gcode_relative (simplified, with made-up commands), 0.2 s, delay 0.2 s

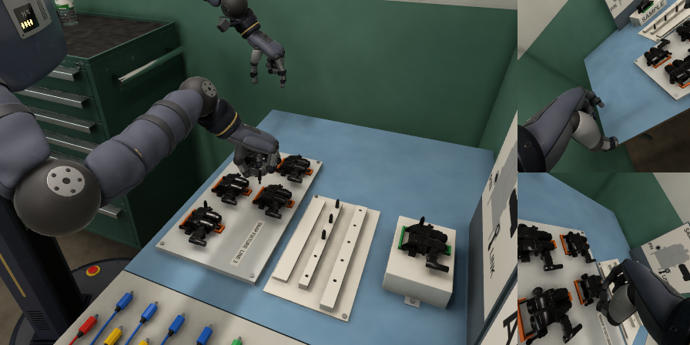R 538 -87 67, 8 -16 -98, 97 22 4, 0, tips 17 37 106, 19 54 109, 7 45 63, -10 42 56, -22 42 51. L 567 297 122, 1 0 -100, -91 42 -1, 45, tips 15 -6 124, 15 -87 125, 6 -44 74, -10 -40 66, -22 -39 60. Base. Camera 533 -740 552, 0 81 -59, 100 -1 -2

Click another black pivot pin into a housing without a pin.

T1 G91 G1 X-18.4 Y31.4 Z-10.8
T2 G91 G1 X0.0 Y0.0 Z0.0 A0.0 B0.0 C0.0 S44.5
